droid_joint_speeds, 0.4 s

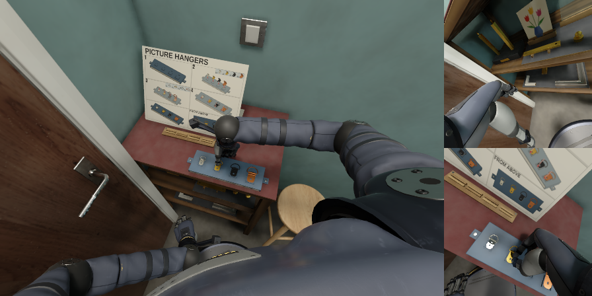R joints 42 41 -70 110 41 -88 105, 434 -138 912, -28 34 -90, 70 -57 -43, 0, tips 15 40 123, 17 51 124, 6 44 67, -10 41 60, -21 41 54. L joints 27 14 -114 72 -16 -64 121, 291 45 641, 0 0 -100, -100 0 0, 96, tips 15 12 123, 21 -106 124, 4 -106 125, -13 -107 122, -28 -104 102. Torso joints 837. Base. Head -21 57. Camera 114 -26 1535, 50 -20 -84, -37 -93 0

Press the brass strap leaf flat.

[-0.01, -0.01, -0.01, 0.00, 0.00, -0.01, 0.01, 1.00, 0.002, 0.006, 0.001, 0.000, -0.004, -0.001, 0.000, 0.000, 0.003, 0.000, 0.003, 0.003, -0.001, -0.001, 0.003, 0.00, 0.00, 0.00, 0.00, 0.00, 0.00, 0.00, 0.00, 0.000, 0.000, 0.000, 0.000, 0.000, 0.000, 0.000, 0.000, 0.000, 0.000, 0.000, 0.000, 0.000, 0.000, 0.000, -0.001, 0.000, 0.000, 0.000, 0.00, 0.00]
